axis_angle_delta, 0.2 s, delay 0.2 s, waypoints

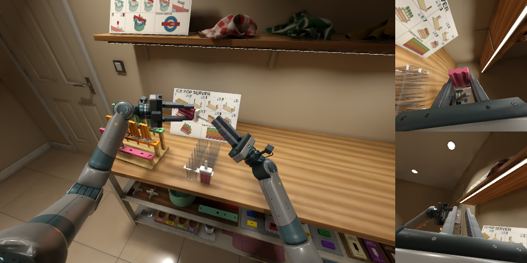R 643 72 1164, 33 79 52, 94 -34 -8, 26. L 681 194 1163, 43 -89 -14, 7 -12 99, 46. Base. Head 14 37. Camera 140 23 1490, 77 20 -60, 25 -97 0

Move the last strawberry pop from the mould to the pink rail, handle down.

right position: -2.6 1.0 -3.1; rotation: -0.97 0.16 0.19 27.8
left position: -5.9 8.5 -3.4; rotation: 0.97 -0.24 0.08 27.6; gripper: 4.2
base: 0.0 0.1 0.0
head: 0.0 0.1
